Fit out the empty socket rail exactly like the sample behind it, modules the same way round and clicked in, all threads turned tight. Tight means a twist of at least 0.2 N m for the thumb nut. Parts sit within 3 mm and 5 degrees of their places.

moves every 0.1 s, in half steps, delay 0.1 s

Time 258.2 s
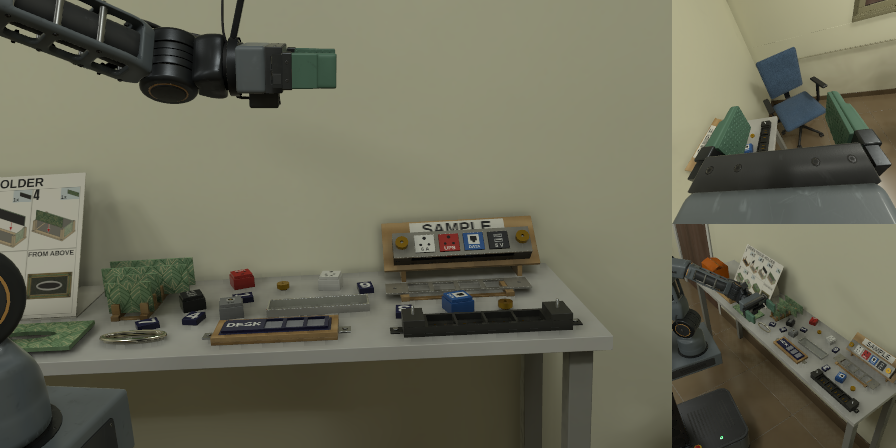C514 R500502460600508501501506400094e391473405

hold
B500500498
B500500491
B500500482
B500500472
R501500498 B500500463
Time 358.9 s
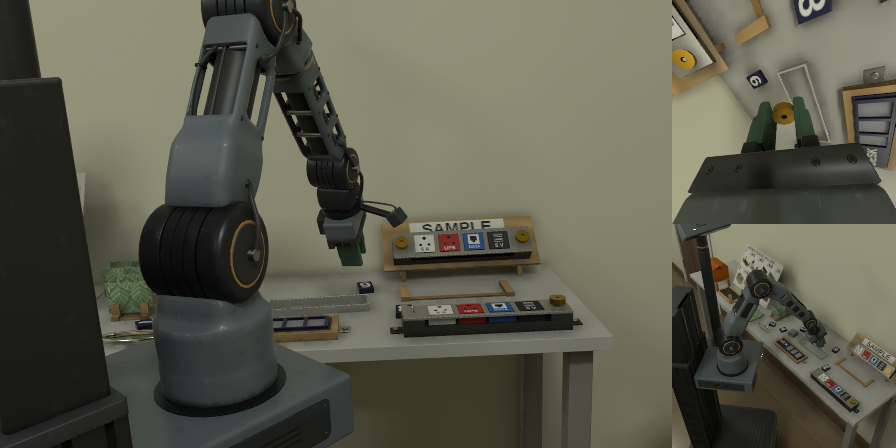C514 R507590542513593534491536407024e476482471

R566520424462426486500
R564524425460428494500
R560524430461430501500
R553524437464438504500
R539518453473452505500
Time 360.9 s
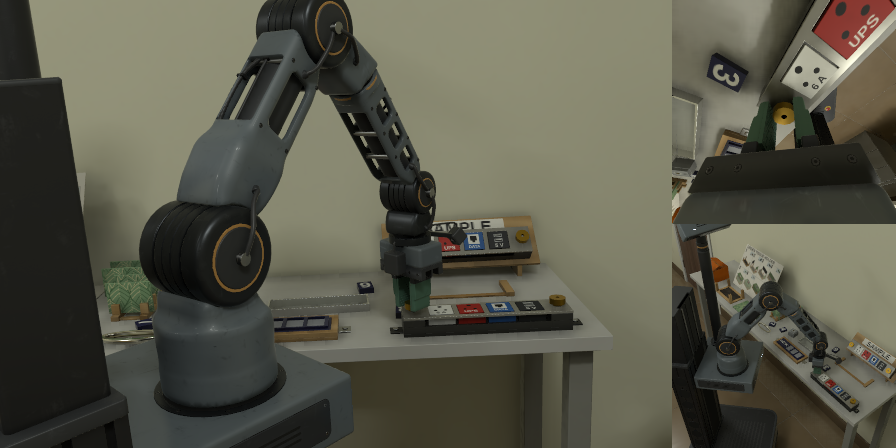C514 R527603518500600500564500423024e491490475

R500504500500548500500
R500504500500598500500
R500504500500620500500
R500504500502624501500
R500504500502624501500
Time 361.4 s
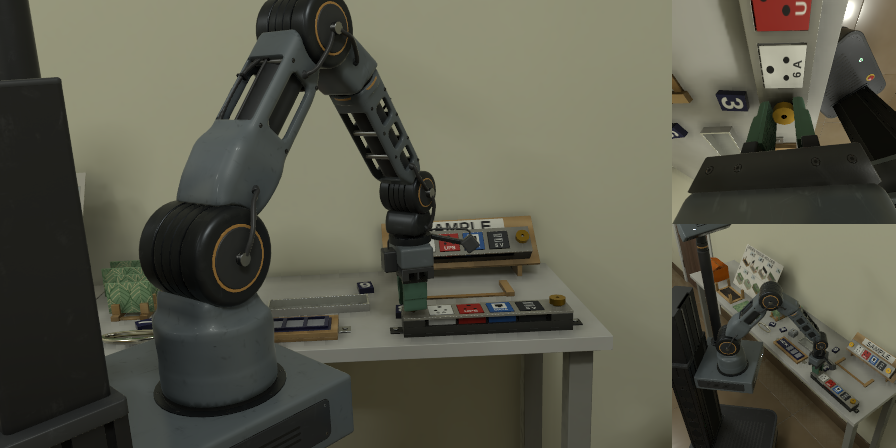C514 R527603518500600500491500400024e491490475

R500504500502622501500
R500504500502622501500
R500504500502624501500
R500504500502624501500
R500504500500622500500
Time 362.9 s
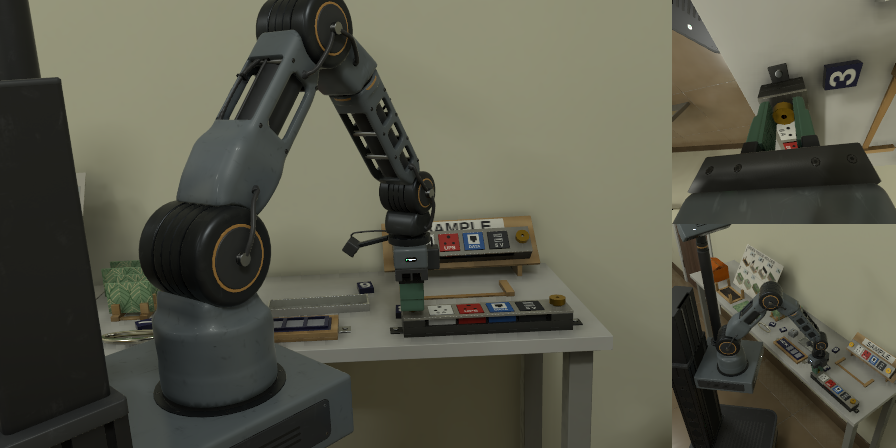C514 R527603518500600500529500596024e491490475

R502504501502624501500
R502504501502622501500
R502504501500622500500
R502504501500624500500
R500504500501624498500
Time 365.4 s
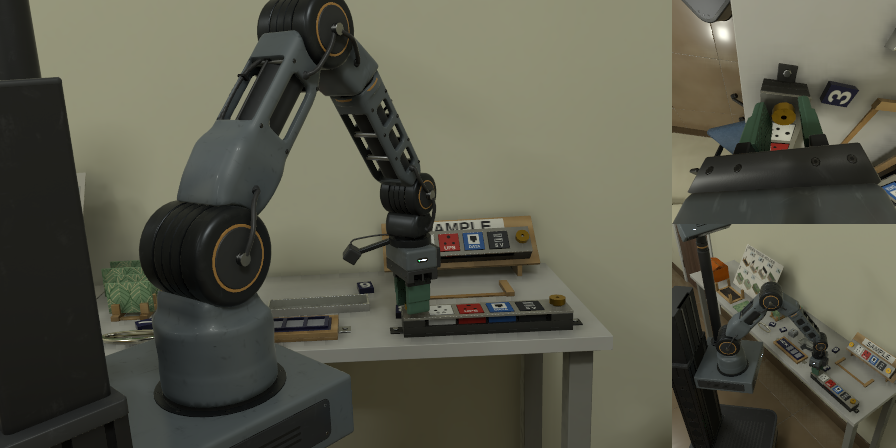C514 R527604518500600500450500587035e492490475

R500500500498378499500
R500500500500378500500
R500500500500378500500
R500500500500380500500
R500500500500380500500
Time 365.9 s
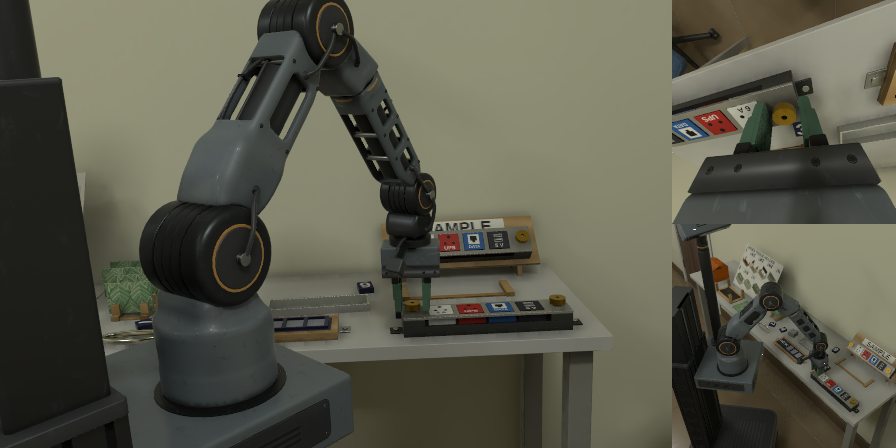C514 R527604518500600500400500504035e492490475

R500500500500378500500
R500500500500378500500
R500500500500378500500
R500500500501380498500
R500500500501380498500
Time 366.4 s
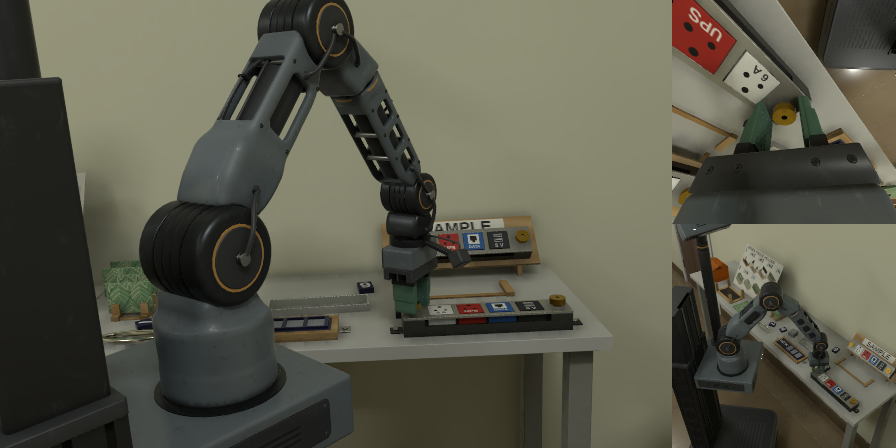C514 R527604518499600500453500412035e492490475

R500500500498384499500
R500500500498412499500
R500500500500446500465
R500500500500476500500
hold
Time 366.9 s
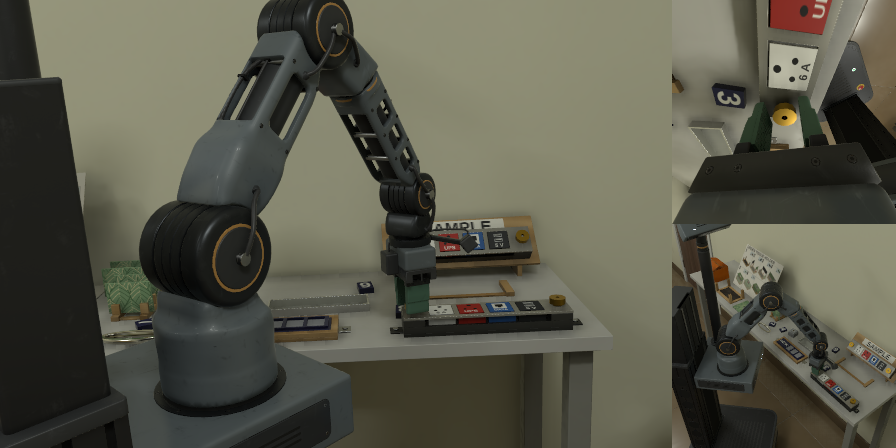C514 R527604518500600500528500404035e492490475

hold
hold
hold
hold
hold
R500500500502548501500
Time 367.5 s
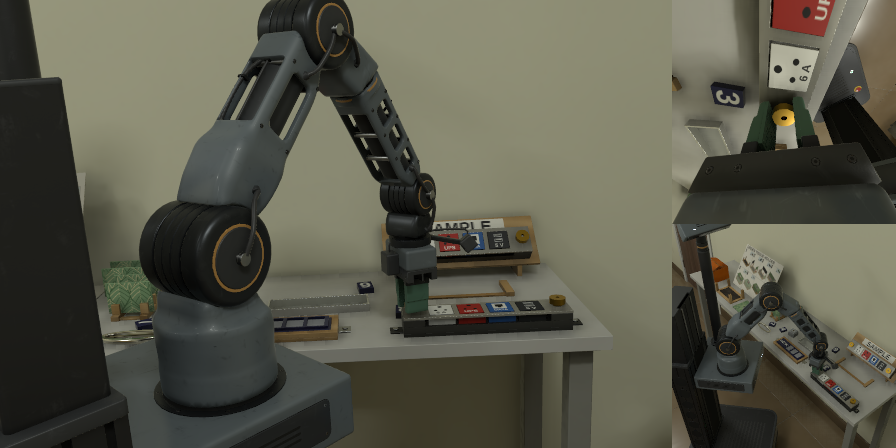C514 R527604518500600499529500404024e492490475

R500500500502598501500
R500500500500620500500
R500500500502622501500
R499500502502622501500
R499500502500622500500
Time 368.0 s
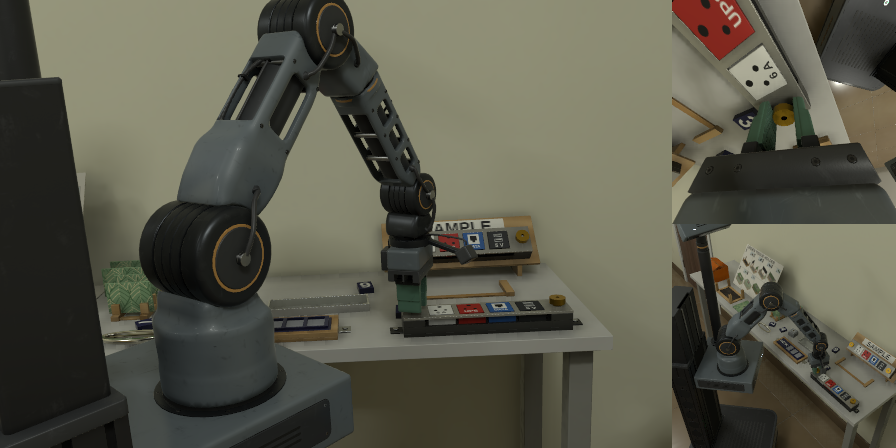C514 R527604518500600500443500418024e492490475

R499500502500622500500
R499500502503622499500
R499500502501622498500
R499500502500622500500
R501500503502620501500
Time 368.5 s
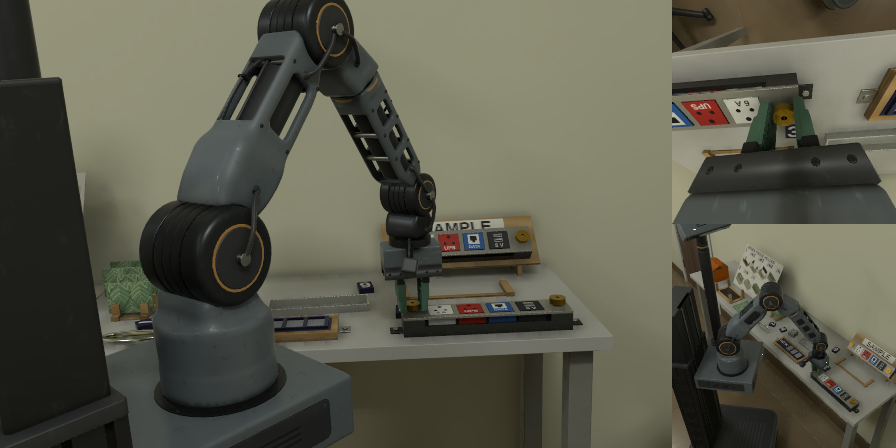C514 R527604518500600500400500505024e492490475

R502500501500620500500
R502500501500622500500
R502500501503622499500
R502500501501622498500
R502500501500622500500
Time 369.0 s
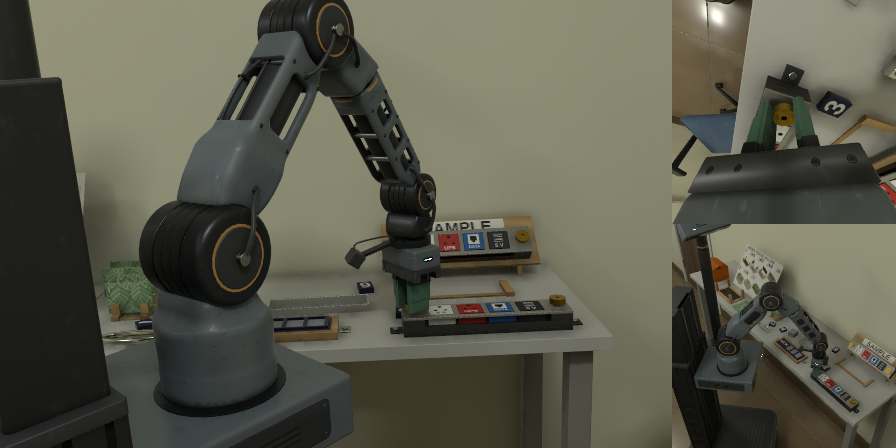C514 R527604518500600500471500596024e492490475

R502500501502622501500
R502500501501622498500
R502500501500622500500
R502500501502620501500
R500500500501620498500
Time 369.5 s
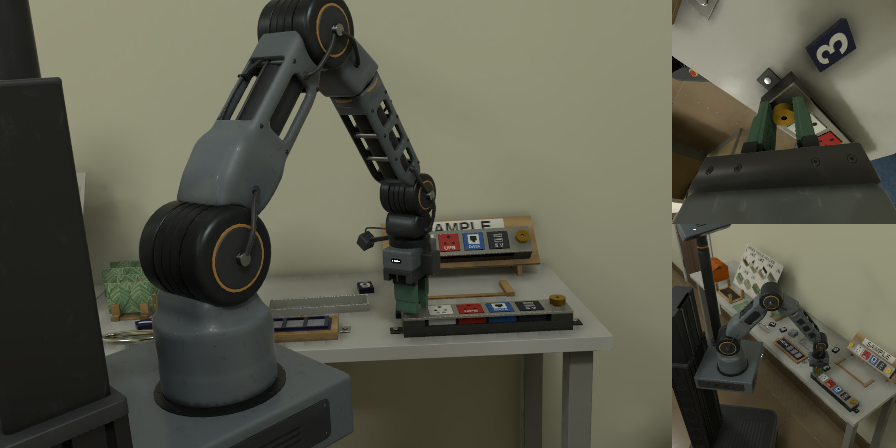C514 R527604518500600500565501576024e492490475

R500500500500622500500
R500500500500622500500
R500500500501616498500
R500500500500588500500
R500500500500554500511
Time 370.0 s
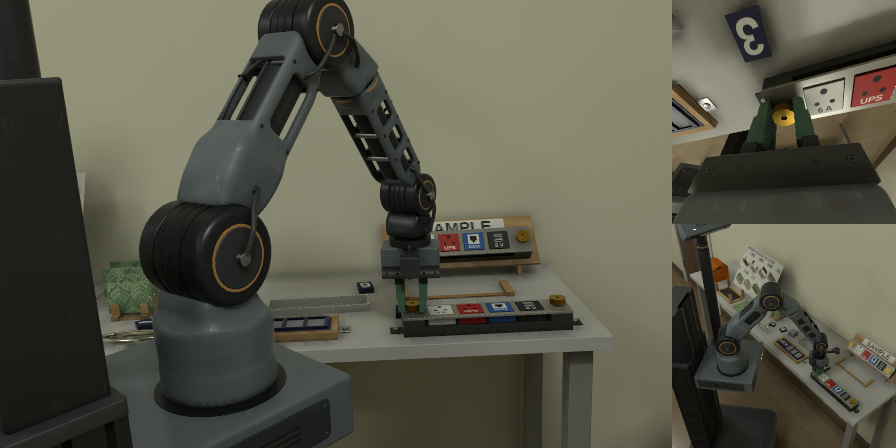C514 R527604518500600500597500476024e492490475

R500500500501524498500
hold
R500500500500502500500
hold
hold
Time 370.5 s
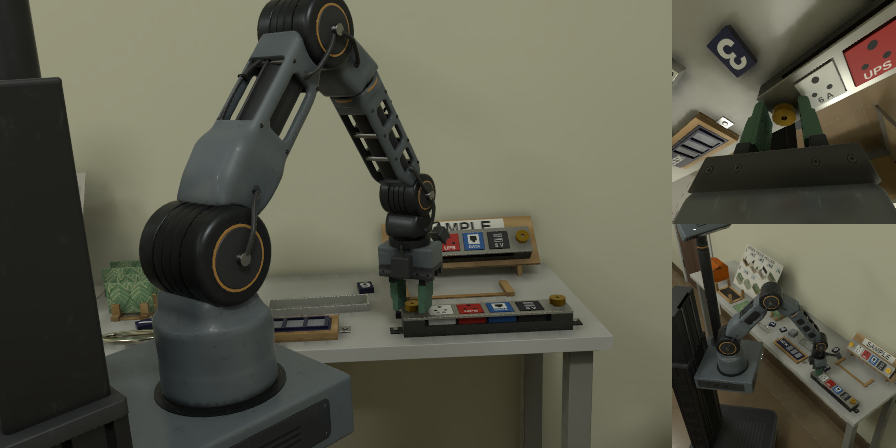C514 R527604518500600500588500453035e492490475

R500500500500490500500
R500500500500450500500
R500500500500406500500
R500500500500382500500
R500500500500378500500
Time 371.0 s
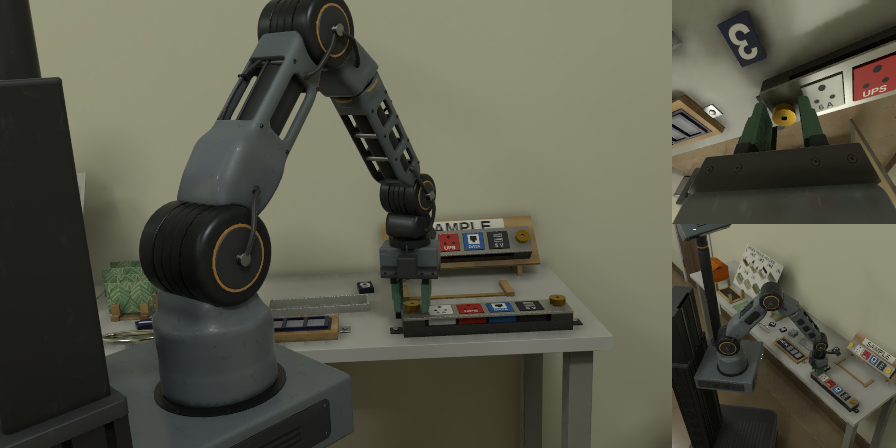C514 R527604518500600500600500497035e492490475

R500500500500378500500
R500500500500380500500
R500500500500380500500
R500500500500378500500
R501500498500378500500
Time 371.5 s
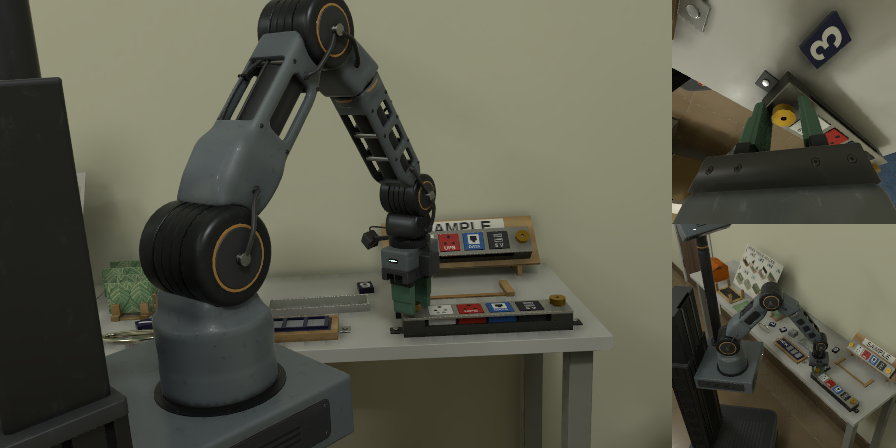C514 R527604518500600500547500588035e492490475

R501500498498378499500
R500500500498378499500
R499500502500378500500
R500500500500380500500
R500498500500380500500
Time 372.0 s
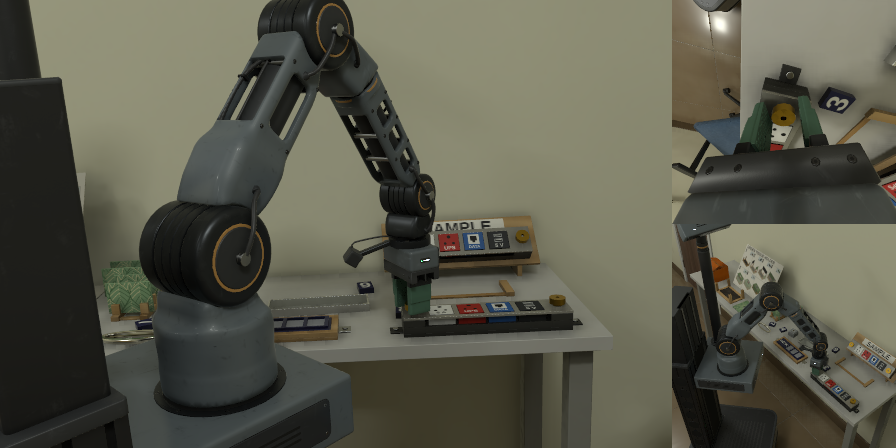C514 R527604518500600500441500580035e492490475

R500498500500378500500
R502500501500378500500
R500500500500380500500
R500500500500380500500
R500500500500378500500
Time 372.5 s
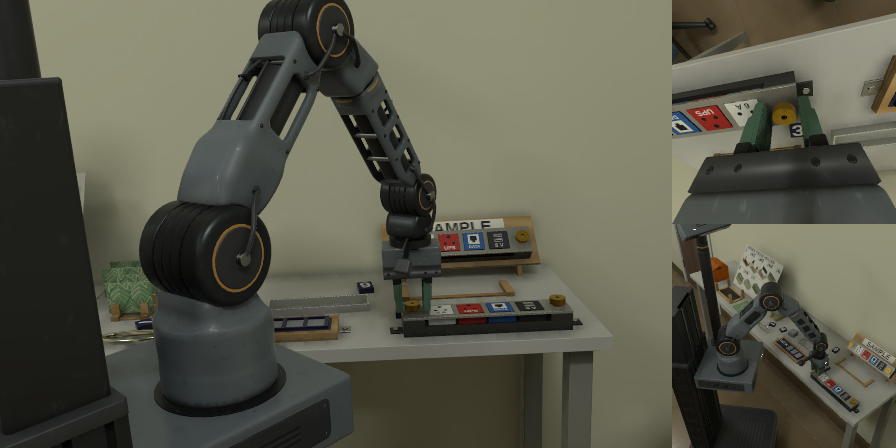C514 R527604518500600500402500483035e492490475

R501500498499378497500
R500500500499378497500
R500500500500378500500
R500500500500378500500
R500500500500384500500
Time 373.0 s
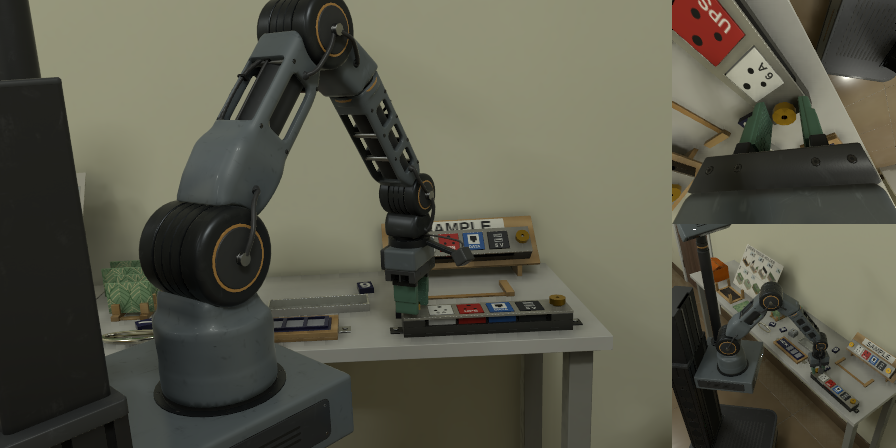C514 R527604518500600500473500404035e492490475

R500500500500414500500
R500500500500448500465
R500500500500476500500
hold
hold
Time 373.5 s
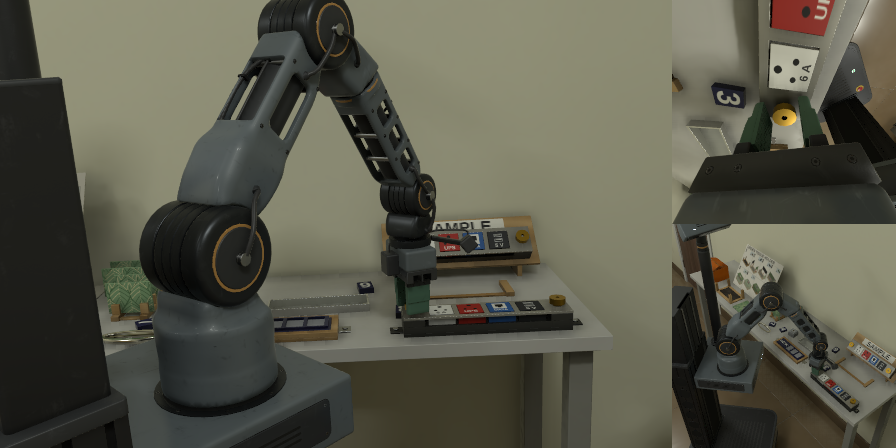C514 R527604518500600500529500404033e492490475

R500500500500500500500
hold
hold
hold
R500500500500550500500
R500500500500600500500
